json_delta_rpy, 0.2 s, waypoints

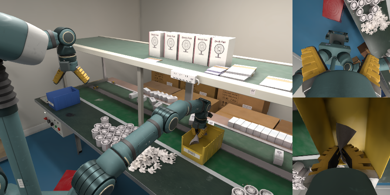R 558 -661 115, 6 3 -100, -71 -70 -6, 1. L 392 -34 497, 0 0 -100, 0 -100 0, 87. Camera -443 -348 796, 91 -1 -40, -1 -100 0

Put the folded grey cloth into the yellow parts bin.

{"right": {"position": {"x": 7.9, "y": -4.1, "z": -18.0}, "rotation": {"roll": 0.5, "pitch": -1.5, "yaw": 0.0}}}
